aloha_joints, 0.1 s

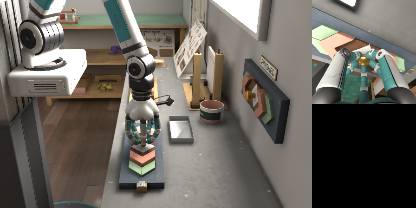R joints 28 26 130 0 24 92, 403 -184 59, 0 0 -100, -51 -86 0, 25, tips 0 -21 146, 19 -7 146, 12 16 147, -12 17 147, -20 -6 146. Torso joints 717. Base. Camera 437 -1163 622, 1 91 -41, 100 -1 0
[0.494, 0.452, 2.272, 0.005, 0.416, 1.607, 0.16, 0.000, -0.021, 0.146, 0.019, -0.007, 0.146, 0.012, 0.016, 0.147, -0.012, 0.017, 0.147, -0.020, -0.006, 0.146, 0.717, 0.000, 0.000, 0.000]

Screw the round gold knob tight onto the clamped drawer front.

[0.494, 0.452, 2.272, 0.004, 0.417, 2.061, 0.06, 0.000, -0.009, 0.140, 0.002, 0.001, 0.136, 0.000, 0.001, 0.136, 0.000, 0.000, 0.135, -0.002, -0.002, 0.137, 0.717, 0.000, 0.000, 0.000]
